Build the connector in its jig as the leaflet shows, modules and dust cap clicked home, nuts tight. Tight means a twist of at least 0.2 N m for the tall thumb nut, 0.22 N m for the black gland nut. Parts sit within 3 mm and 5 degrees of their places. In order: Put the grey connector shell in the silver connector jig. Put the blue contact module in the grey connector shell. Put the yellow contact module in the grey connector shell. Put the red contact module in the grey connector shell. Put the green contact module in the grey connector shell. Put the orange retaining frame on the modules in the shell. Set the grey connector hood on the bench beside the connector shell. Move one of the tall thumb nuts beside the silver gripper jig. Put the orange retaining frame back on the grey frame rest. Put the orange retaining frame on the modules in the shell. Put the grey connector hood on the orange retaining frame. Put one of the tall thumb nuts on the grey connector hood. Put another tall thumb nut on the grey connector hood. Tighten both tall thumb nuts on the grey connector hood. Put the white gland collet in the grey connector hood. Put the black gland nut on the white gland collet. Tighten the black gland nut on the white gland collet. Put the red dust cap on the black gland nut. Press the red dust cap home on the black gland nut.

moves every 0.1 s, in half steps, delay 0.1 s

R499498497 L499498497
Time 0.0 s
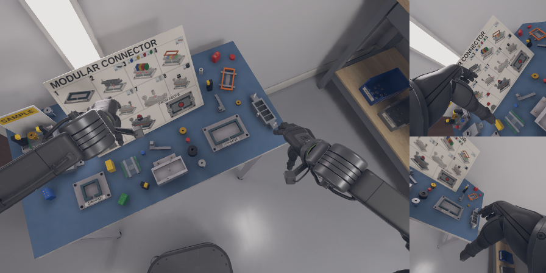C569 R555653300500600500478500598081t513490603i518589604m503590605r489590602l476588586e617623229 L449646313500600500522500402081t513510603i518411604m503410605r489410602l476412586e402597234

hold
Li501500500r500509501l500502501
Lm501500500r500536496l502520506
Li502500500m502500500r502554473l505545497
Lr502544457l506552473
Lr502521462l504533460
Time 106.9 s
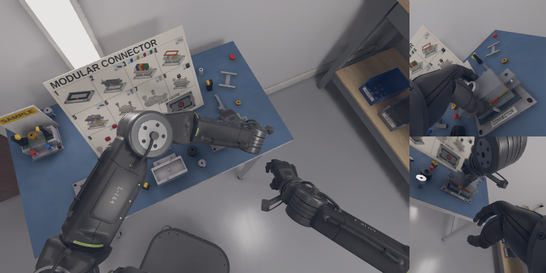C569 R554683287500600500496500600030t513518604i520561605m505560605r492534556l482533551e608617214 L525696334496600508543509410041t513487604i520434605m505434605r492464547l481465542e471618295

L499504497
hold
L496500499
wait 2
L496504499
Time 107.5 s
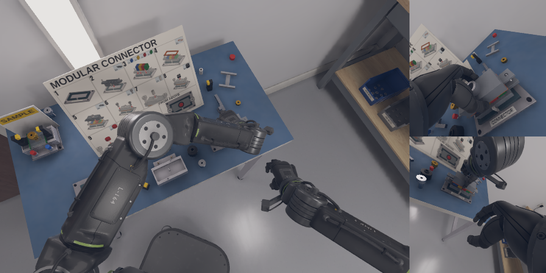C569 R554683287500600500496500600030t513518604i520561605m505560605r492534556l482533551e608617214 L525697334496600508542509410041t513487604i520434605m505434605r492464547l481465542e471619295

L496508499
L496514499t503478495i498511498m500511497
L498516499
L498520499
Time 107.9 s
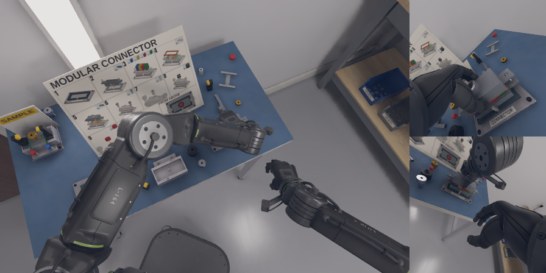C569 R554683287500600500496500600030t513518604i520561605m505560605r492534556l482533551e608617214 L525698334496600508542509410041t513487604i520433605m505433605r492464547l481465542e471619295

L498520499
hold
hold
L496510499500500500500
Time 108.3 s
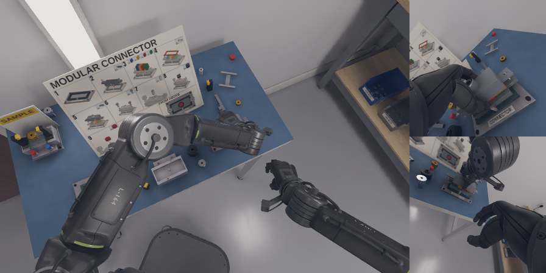C569 R554683287500600500496500600030t513518604i520561605m505560605r492534556l482533551e608617214 L525700334496600508542509410041t513487604i519433605m505433605r492464547l481465542e472621295

hold
hold
hold
L499490497
L499484497t500480496
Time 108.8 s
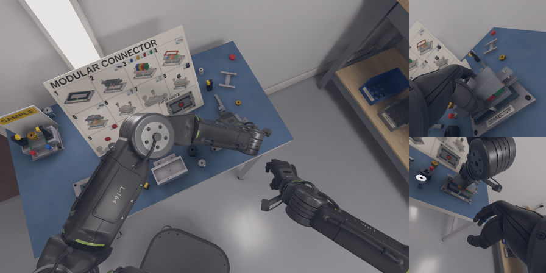C569 R554683287500600500496500600030t513518604i520561605m505560605r492534556l482533551e608617214 L525701334496600508542509410038t514485604i519435605m505435605r492464547l481465542e472621295

L499478497
L497474497
L497474497
L497476497
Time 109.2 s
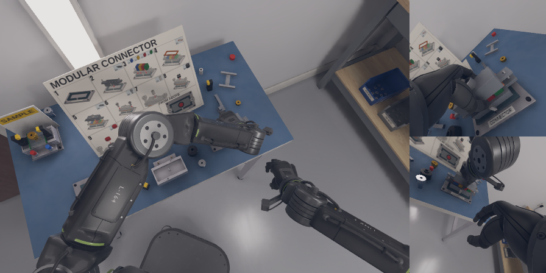C569 R554683287500600500496500600030t513518604i520561605m505560605r492534556l482533551e608617214 L525699335496600508542509410038t514485604i519435605m505435605r492464547l481465542e471620295

L497478497
L499480497e503488497
L499486497t502482496i500511499m500510497
L499494496
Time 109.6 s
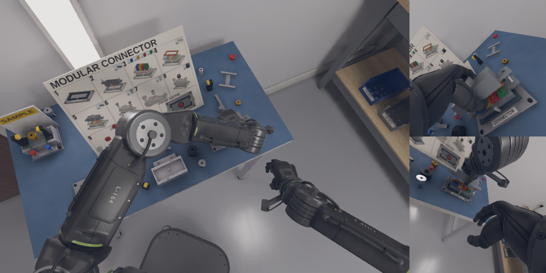C569 R554683287500600500496500600030t513518604i520561605m505560605r492534556l482533551e608617214 L525695334496600508542509410033t513482603i519436604m505437605r492464547l481465542e470618295

hold
hold
hold
hold
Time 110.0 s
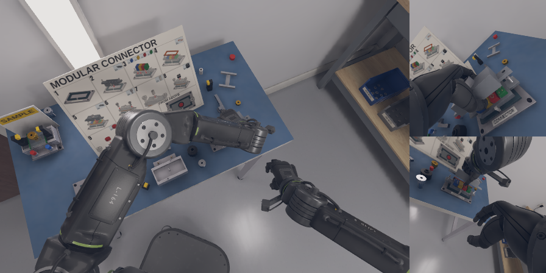C569 R554683287500600500496500600030t513518604i520561605m505560605r492534556l482533551e608617214 L525695334496600508542509410033t513482604i520436605m505437605r492464547l481465542e471617295

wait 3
L504480499
L514466502500504500500
L532464506500518500500
L546476509499532502500
L551488510497540501500
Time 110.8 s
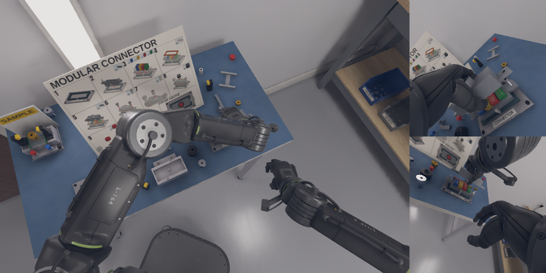C569 R554683287500600500496500600030t513518604i520561605m505560605r492534556l482533551e608617214 L528691335496600508540509409033t513482604i520436605m505437605r492464547l481465542e472616294

L551494512497544501500
L548496514497544501500e501524503
L547496511500546500500
L547498511500546500500
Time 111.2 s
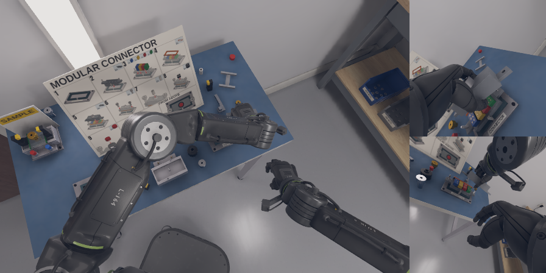C569 R554683287500600500496500600030t513518604i520561605m505560605r492534556l482533551e608617214 L537689337497600507516508402033t513482604i520436605m506437605r492464547l481465542e473617294

L549498512500546500500
L549498510499546502500e506536502
L549498510499546502500e501544503
L547502511500546500500e503548503
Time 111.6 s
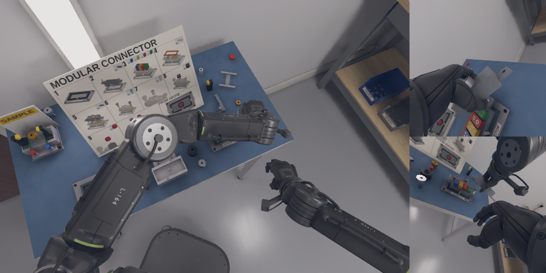C569 R554683287500600500496500600030t513518604i520561605m505560605r492534556l482533551e608617214 L546689339497600507489507401033t513482604i520436605m506437605r492464547l481465542e474621294

L544508512500546500500e506550500
L541516511500546500500t503482496m499510497e511552497
L537524508499546502500e511560493
L530534506499546502500e511562493
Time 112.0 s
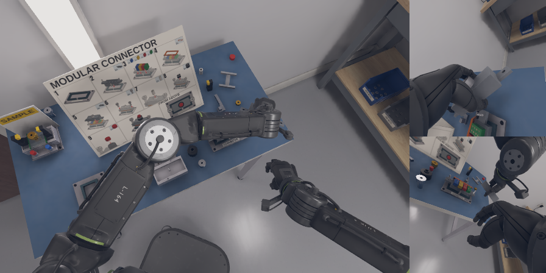C569 R554683287500600500496500600030t513518604i520561605m505560605r492534556l482533551e608617214 L554691341498600507463506407033t513482604i520436605m505437605r492464546l481465542e475629294

L522542505499544502500e505564491
L511548504500544500500e500560494
L504552501500544500500e498562493
L500554500500538500500e499556489
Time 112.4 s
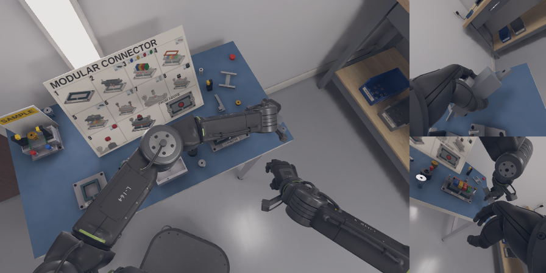C569 R554683287500600500496500600030t513518604i520561605m505560605r492534556l482533551e608617214 L559697342498600506440504420033t514482604i520436605m505438605r492464546l481465542e477639293

L496556499502528501500
L496550499502516501500
L497536497
L497520497
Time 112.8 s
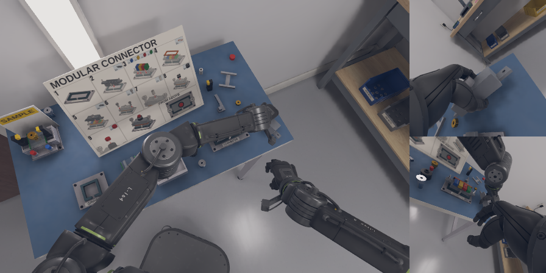C569 R554683287500600500496500600030t513518604i520561605m505560605r492534556l482533551e608617214 L559707342498600507426503432033t514482604i520436605m505438605r492464546l481465542e477647291

hold
hold
hold
hold
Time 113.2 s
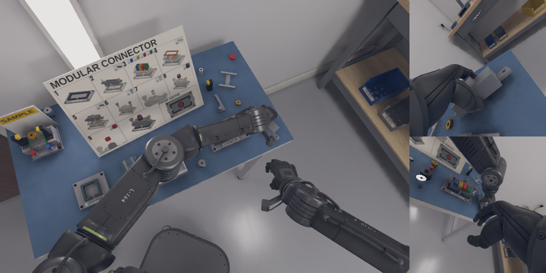C569 R554683287500600500496500600030t513518604i520561605m505560605r492534556l482533551e608617214 L560710342498600507426503433033t514482604i520436605m505438605r492464546l481465542e477649290

L497498497
L497500497
L497502497
L494504498
Lt501482496
hold
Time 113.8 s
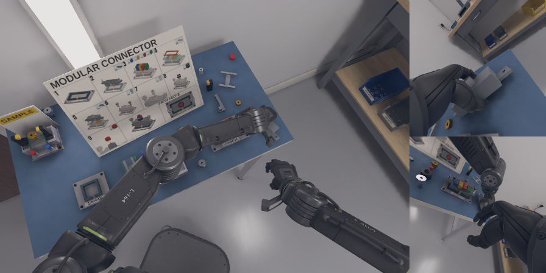C569 R554683287500600500496500600030t513518604i520561605m505560605r492534556l482533551e608617214 L560711342498600507426503433033t514482604i520436605m505438605r492464546l481465542e478650290

L497500497
Lt500487497i500508499m500507498
Lt500495500i500503500m500502500
Lt500501500i500499500m500499500
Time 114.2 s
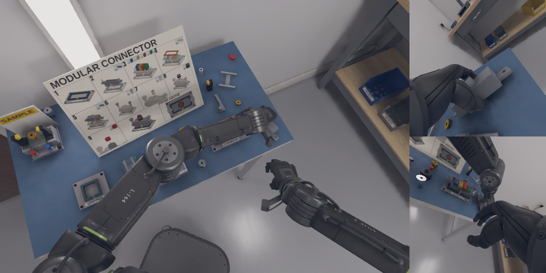C569 R554683287500600500496500600030t513518604i520561605m505560605r492534556l482533551e608617214 L559711342498600507426503433033t513482604i520436605m505437605r492464546l481465542e478650290

Lm500499500
Lt501501500i500499500m500498500
Lt501502500i500498500m500498500
Lt500506500i500495500m500494499r500500501l500501501
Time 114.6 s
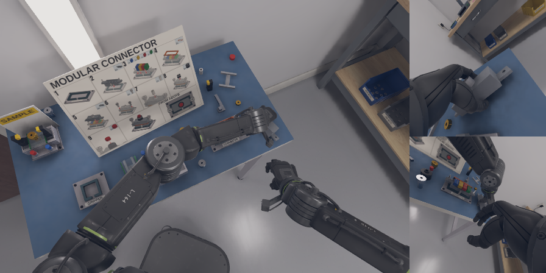C569 R554683287500600500496500600030t513518604i520561605m505560605r492534556l482533551e608617214 L560711342498600507426503433038t513484604i520434605m505435605r492464547l481465542e478650290

Lt500515501i500488500m500489500r500502503l501503502
Lt500522500i500483500m500485500r500500504l500501503
Lt500525497i500485500m500484500r500501503l501501505
Lt500521495i500492500r500501505
